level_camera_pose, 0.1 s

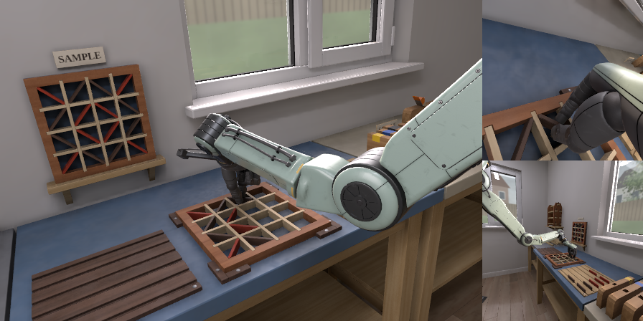R -36 425 819, 2 100 8, 39 -8 92, 0, tips 20 46 148, 22 66 150, 8 54 76, -13 52 67. Base. Camera 449, -3 37 93, 100 9 0
R491606455502600508539492592000t500500500i500500500m500500500r500500500 B500500500

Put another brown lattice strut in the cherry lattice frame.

R491607455501600508540492591000t501511497i501489496
